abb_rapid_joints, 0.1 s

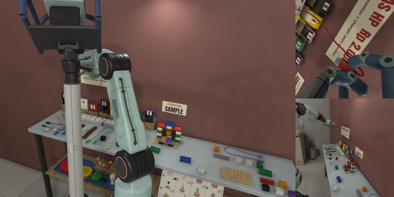R joints -46 18 81 -66 50 83, 572 349 428, 84 -6 -53, 53 -5 85, 24, tips 0 28 101, 15 6 131, -15 6 130. Torso joints 282. Base. Camera -654 -125 829, 91 12 -39, 14 -99 4
MoveAbsJ [-46.5,18.3,81.3,-65.7,49.9,82.8], vmax, fine, tool0;
g_MoveTo 24.1;
Set_thumb [0.0,28.0,101.2];
Set_index [15.3,6.2,130.7];
Set_middle [-14.8,5.6,130.0];
Set_torso [281.6];
Set_base [0.0,0.0,0.0];

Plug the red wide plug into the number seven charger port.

g_MoveTo 8.7;
Set_thumb [0.0,27.9,100.5];
Set_index [7.9,5.1,127.1];
Set_middle [-7.8,5.1,127.0];
Set_base [0.0,0.2,0.0];
